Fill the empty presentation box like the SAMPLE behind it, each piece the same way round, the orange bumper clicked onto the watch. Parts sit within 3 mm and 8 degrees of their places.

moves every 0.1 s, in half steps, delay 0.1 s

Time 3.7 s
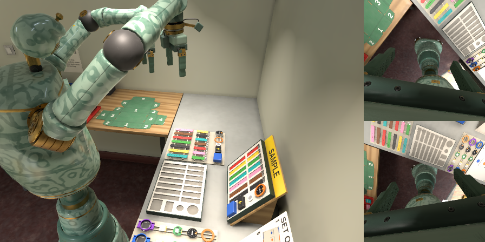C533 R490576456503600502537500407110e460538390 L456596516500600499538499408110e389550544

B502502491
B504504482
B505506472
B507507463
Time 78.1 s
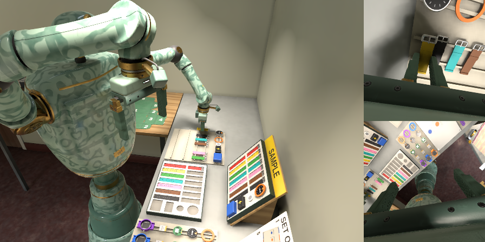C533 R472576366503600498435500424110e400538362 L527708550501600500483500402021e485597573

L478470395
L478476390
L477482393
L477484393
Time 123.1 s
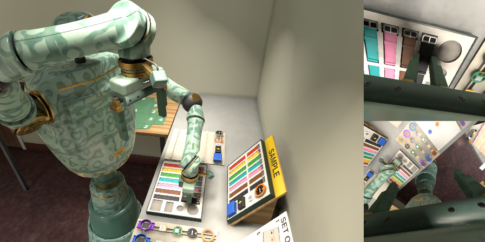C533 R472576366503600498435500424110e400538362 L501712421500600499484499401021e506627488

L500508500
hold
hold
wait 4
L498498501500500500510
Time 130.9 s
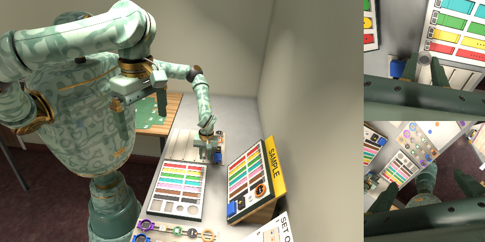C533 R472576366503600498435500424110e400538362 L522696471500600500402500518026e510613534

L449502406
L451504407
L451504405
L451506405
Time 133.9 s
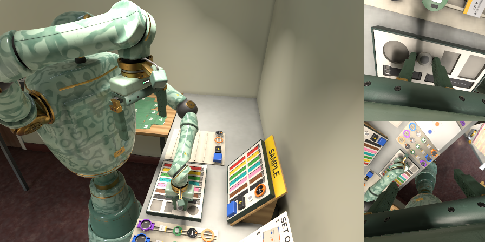C533 R472576366503600498435500424110e400538362 L491714412500600499401500516032e500631479

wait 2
L498486501
L500472503
L508456514e525468514
L512448531
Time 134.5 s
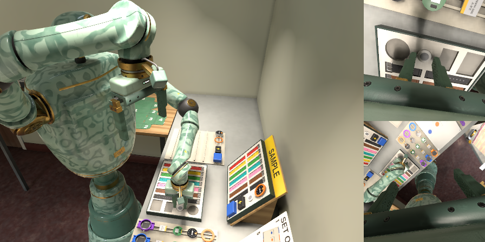C533 R472576366503600498435500424110e400538362 L491710412500600499401500516032e501630480

L525450559
L537460582501500502523
L543470594
L543478597
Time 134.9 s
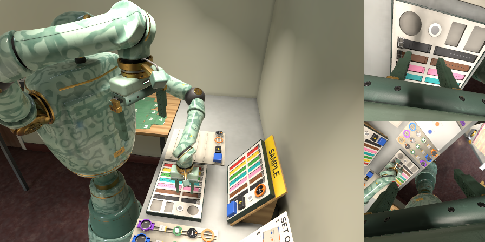C533 R472576366503600498435500424110e400538362 L498700425500600499401500517055e509622492

L542486600
L544490599
L544492599
L544494599
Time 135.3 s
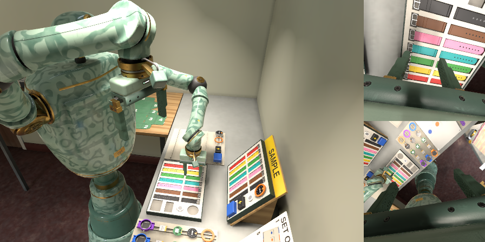C533 R472576366503600498435500424110e400538362 L507697446500600499401500517055e513618513

L544496602
L542496600
L544498599
L546498598
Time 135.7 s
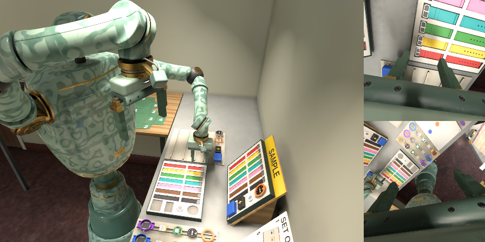C533 R472576366503600498435500424110e400538362 L517696468500600499401500517055e511614533

L544498599
L543500597
L544500599
L547500599
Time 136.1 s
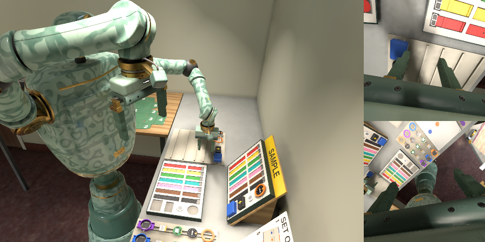C533 R472576366503600498435500424110e400538362 L526696489500600499401500517055e504609549

L543502597
L544504599
L544504599
L545504601
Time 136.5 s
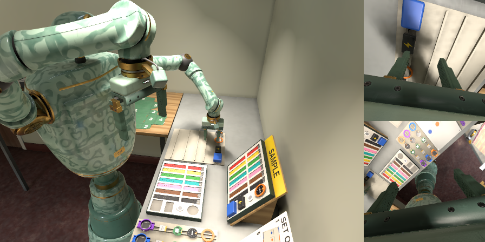C533 R472576366503600498435500424110e400538362 L536697510500600499401500517055e498605559

L546506598
L544510596502502499500
L542516593
L540522590
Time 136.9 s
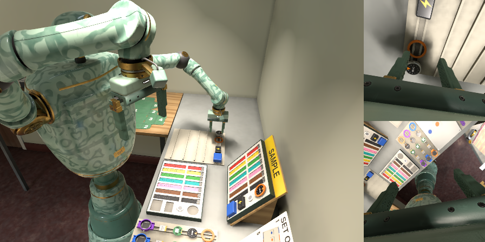C533 R472576366503600498435500424110e400538362 L546699532500600499402500517055e494603564

L534528574
L525534551
L511534526e510514483
L503528508e511508485
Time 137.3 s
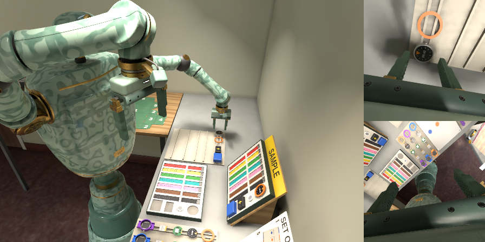C533 R472576366503600498435500424110e400538362 L552705546500600500402500517055e495606562

L500514500
hold
hold
hold
L498510501
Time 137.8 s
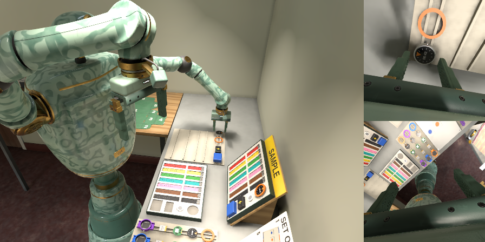C533 R472576366503600498435500424110e400539362 L552708546501600500402501518055e497608560

L498522501
L500524500
L500518500
L498510501
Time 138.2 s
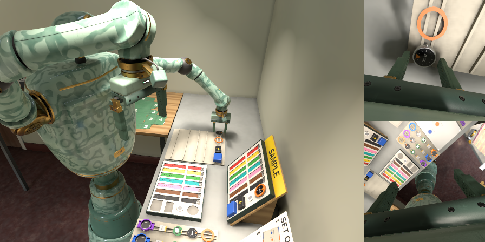C533 R472576366503600498435500424110e400539362 L552712546501600500402501517055e498610558

L499504498
hold
hold
L498498501501500502485
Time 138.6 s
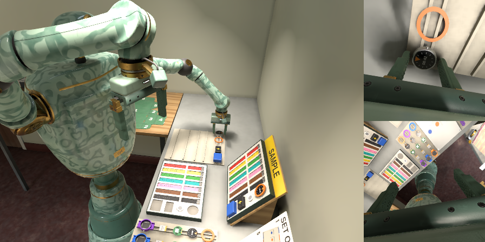C533 R472576366503600498435500424110e400539362 L552714546501600500402501517055e498611558

hold
L500500500
hold
hold
hold
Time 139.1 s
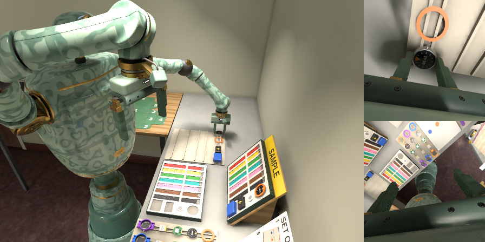C533 R472576366503600498435500424110e400539362 L552714546500600500402500517044e498611557

L500486500500500500490
L499472498
L495458486
L488450469
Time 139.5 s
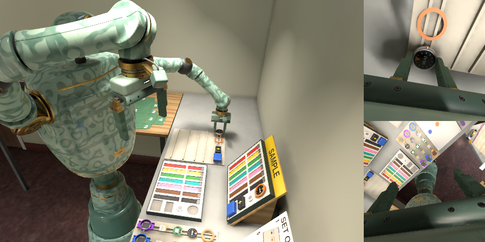C533 R472576366503600498435500424110e400539362 L552710546500600501402500518043e498609559

L478450442
L469458419
L467470406
L464480402
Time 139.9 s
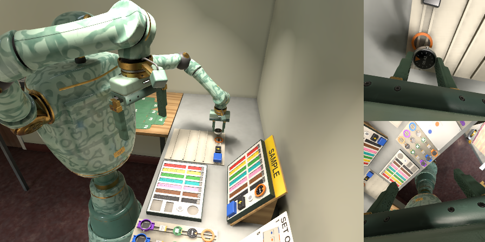C533 R472576366503600498435500424110e400539362 L547700532500600501402500517043e496604562

L465486400
L465490400
L465492400
L465492400
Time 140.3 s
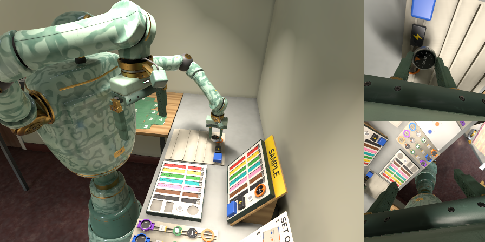C533 R472576366503600498435500424110e400539362 L540697510500600501402500517043e499605559

L464494398e529510455
L462496399497498500500e531510448
L463496401
L464498402
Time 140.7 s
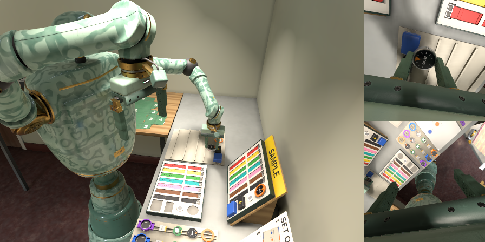C533 R472576366503600498435500424110e400538362 L532696488500600500401500517043e505608549

L466498401
L465500400
L465500400
L465500400
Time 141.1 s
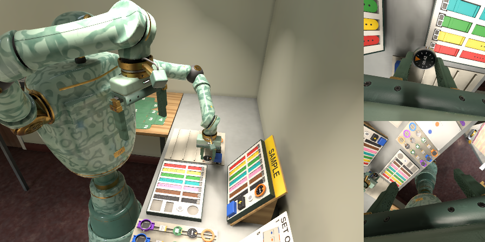C533 R472576366503600498435500424110e400539362 L525696467500600500401500516043e511612535

L465502400
L463504401
L464504402
L465506400
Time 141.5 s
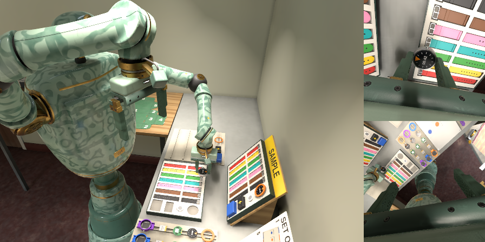C533 R472576366503600498435500424110e400539362 L517697445500600500401500516043e513616516

L465508400e489510402
L466510401
L467516403
L467524410
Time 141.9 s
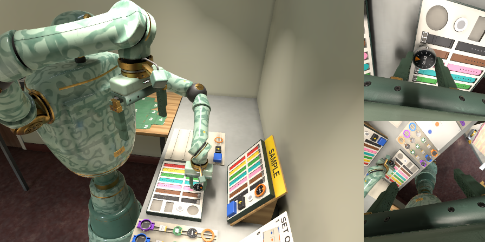C533 R472576366503600498435500424110e400538362 L510699424499600500401499516043e511619495

L473532428
L482536451
L491534477
L498526494
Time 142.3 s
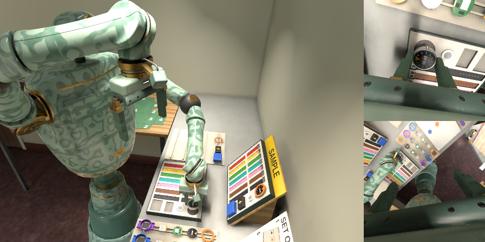C533 R472576366503600498435500424110e400538362 L504706410499600500401499516043e503624478

L501514502
hold
hold
hold
L500508500
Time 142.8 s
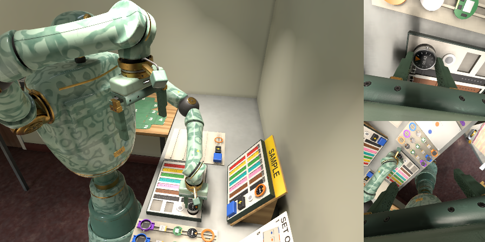C533 R472576366503600498435500424110e400538362 L504709409500600499401500516043e502626477

L500518500500502500500
L498516501
L500510500
L500504500
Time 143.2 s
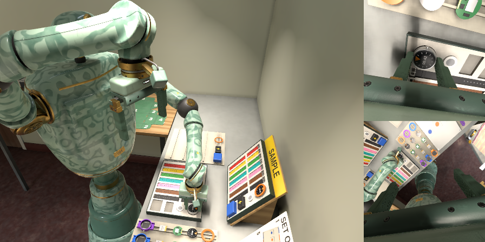C533 R472576366503600498435500424110e400538362 L504712409499600499401499517043e500628476

hold
hold
hold
L500502500
L500504500500500500510
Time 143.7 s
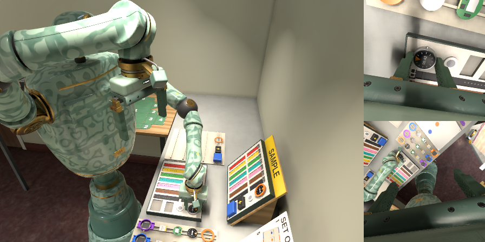C533 R472576366503600498435500424110e400538362 L504713409499600499402500517043e500628476

L498504501500500500506
hold
hold
L500498500
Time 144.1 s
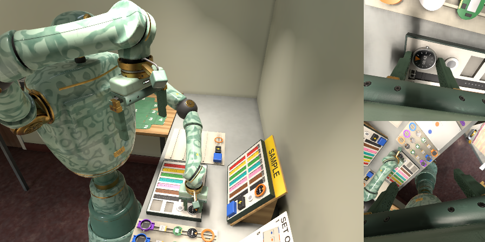C533 R472576366503600498435500424110e400538362 L505713409499600499401500517049e500629476

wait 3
L498486501
L501472504
L507456517
L512448533
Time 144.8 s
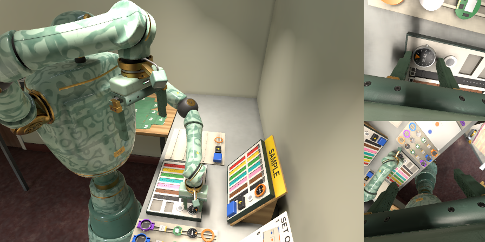C533 R472576366503600498435500424110e400538362 L505711410500600499401500517049e501627477

L522450565
L531460591500500500514e546464588
L539470605
L537480606
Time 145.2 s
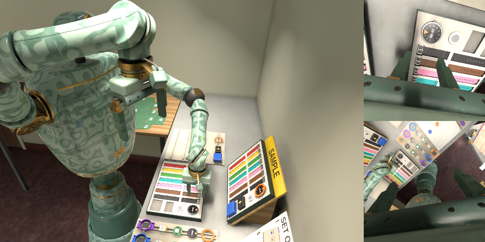C533 R472576366503600498435500424110e400538362 L509700422500600499402501517051e510620491

L537488606503500500500
L538490608
L539494610
L538496611501500502500
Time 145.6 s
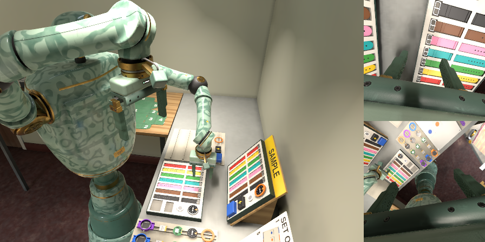C533 R472576366503600498435500424110e400538362 L518697444501600499402501517063e514616513

L537496606
L537496606
L539498605
L539500605
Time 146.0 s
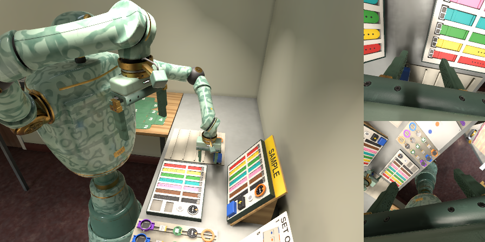C533 R472576366503600498435500424110e400538362 L526696468500600499402500517063e511612533

L537504606
L539504605
L539504605
L539506605
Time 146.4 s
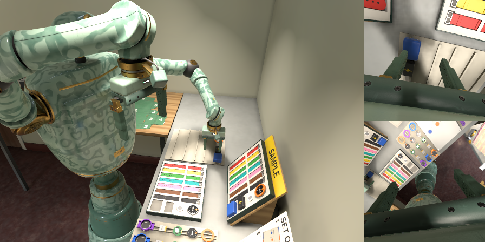C533 R472576366503600498435500424110e400538362 L535697491500600499402500517063e505609549

L539510605
L539514605
L538520604
L536526598
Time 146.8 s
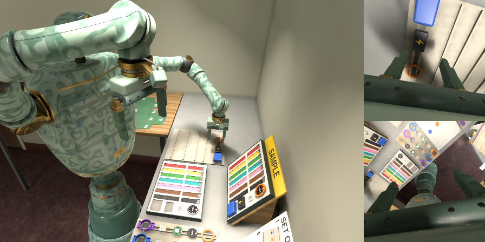C533 R472576366503600498435500424110e400538362 L543699513500600500402500517063e499606558

L529534578
L520540555
L509538526e509512486
L502528506
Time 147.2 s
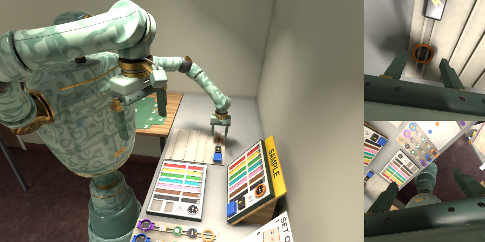C533 R472576366503600498435500424110e400538362 L549706530500600500402500517063e498608559

L500514500
hold
hold
hold
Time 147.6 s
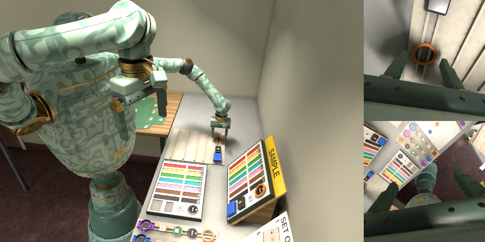C533 R472576366503600498435500424110e400539362 L550711531500600500402501517063e499609557

L499510498
L500524497
L500526500499500498500
L500520500
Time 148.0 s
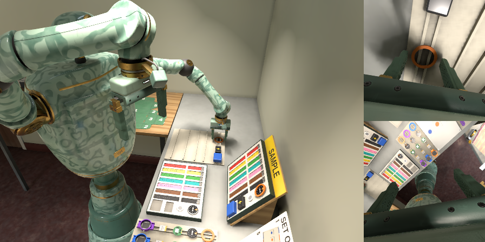C533 R472576366503600498435500424110e400539362 L550714531501600500402501517063e500611556

L500512500
hold
L498500501
L498500501500500500481
hold
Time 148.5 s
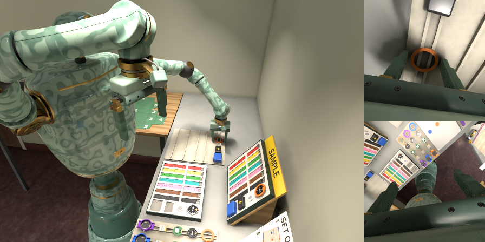C533 R472576366503600498435500424110e400539362 L550716531501600499402501517063e500613555

hold
hold
hold
hold
hold
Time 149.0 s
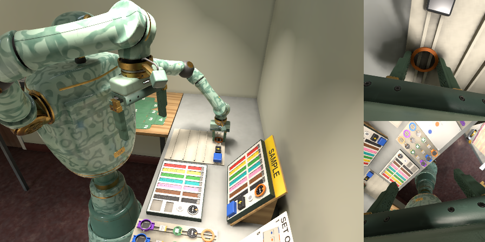C533 R472576366503600498435500424110e400539362 L550716531501600499402501517051e500613555

L500498500500500500492
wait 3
L499486498500500500490
L498470497
L493454487
L488446469
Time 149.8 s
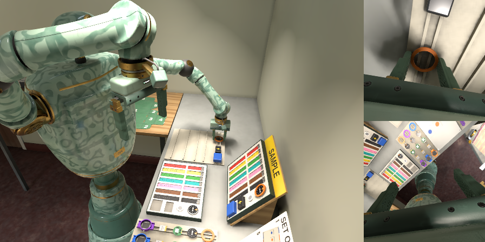C533 R472576366503600498435500424110e400539362 L550713531501600499402501517051e499611556

L477446440
L468454415
L462464399
L460474396
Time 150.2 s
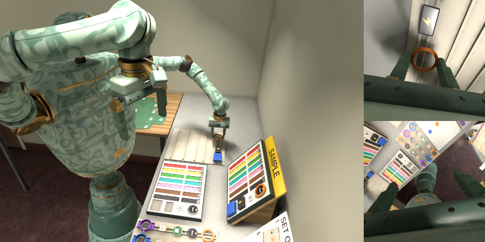C533 R472576366503600498435500424110e400539362 L545702519501600499402502517051e499606558

L460482393
L461486395e529508455
L460488393e532508445
L460492393
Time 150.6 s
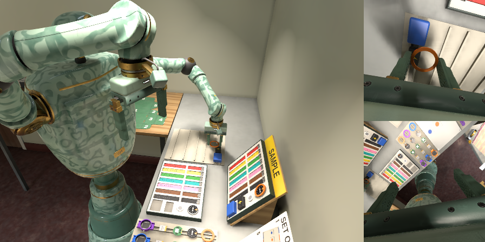C533 R472576366503600498435500424110e400538362 L537698496501600499402501517051e503608551

L459496394
L459496394
L461498395
L461500395
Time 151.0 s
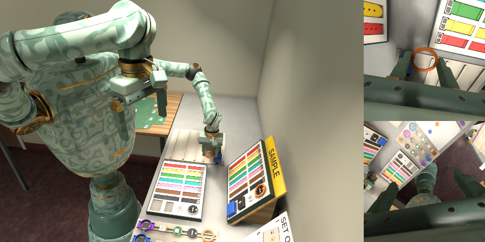C533 R472576366503600498435500424110e400538362 L528697473501600499401501517051e510611537

L460500393
L460502393500498500500
L461504395
L461506395e499512400
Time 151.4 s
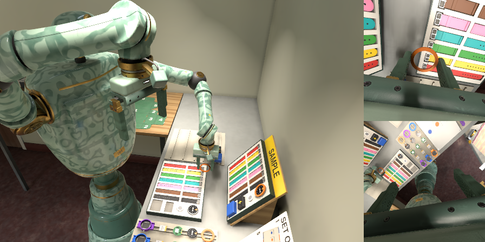C533 R472576366503600498435500424110e400538362 L520697450500600500401500517051e513615518

L460510393e491512398
L460512396
L461518398
L462524402
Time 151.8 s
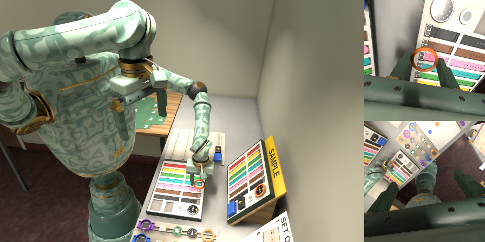C533 R472576366503600498435500424110e400538362 L511699428500600500401500516051e511619496

L470532421
L480538445
L490536473
L498528494
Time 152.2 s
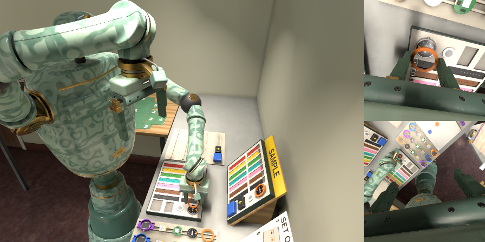C533 R472576366503600498435500424110e400538362 L505706410500600500401500516051e503624478

L501518502
hold
hold
L498498501
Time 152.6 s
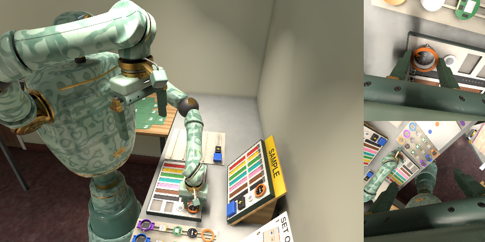C533 R472576366503600498435500424110e400538362 L505710409500600500401500516051e501627477

L498500501
L500508500
L500518500498502501500
L500516500
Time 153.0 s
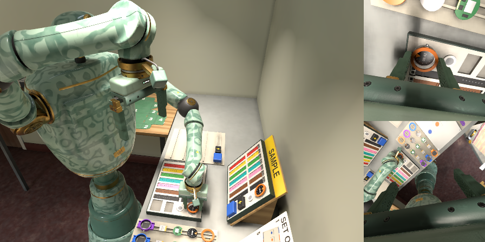C533 R472576366503600498435500424110e400538362 L504711409500600500401500516051e501627476

L498508501500500500500
hold
hold
hold
